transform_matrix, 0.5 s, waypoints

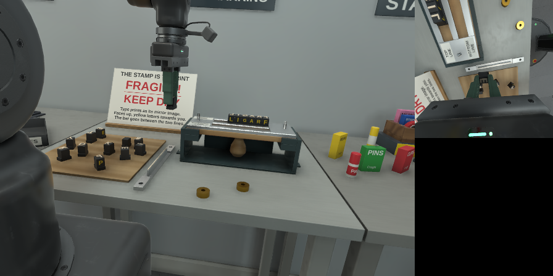R 506 -66 150, 0 1 -100, -99 14 0, 18. Base. Camera -85 -207 251, 95 8 -31, 10 -99 6
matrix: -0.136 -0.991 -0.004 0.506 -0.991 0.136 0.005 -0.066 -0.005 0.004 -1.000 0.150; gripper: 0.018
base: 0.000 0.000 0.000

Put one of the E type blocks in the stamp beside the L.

matrix: -0.051 -0.999 -0.005 0.567 -0.999 0.051 0.006 -0.175 -0.006 0.005 -1.000 0.145; gripper: 0.012
